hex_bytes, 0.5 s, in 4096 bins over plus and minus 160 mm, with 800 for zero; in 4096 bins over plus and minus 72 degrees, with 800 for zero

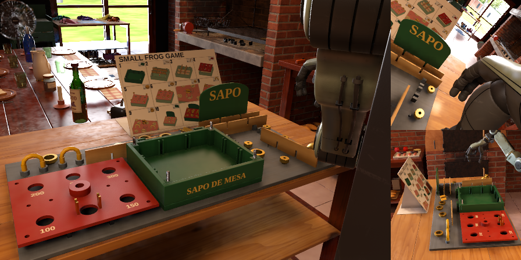R 376 328 1073, -7 99 14, -37 -16 91, 61, tips 20 11 149, 30 89 150, 8 93 150, -13 49 80. Base. Camera 522, 1 39 92, 100 -3 0

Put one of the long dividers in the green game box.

B8BBAFA45763812795C957FF8DC801801767802800763801800800800800800800
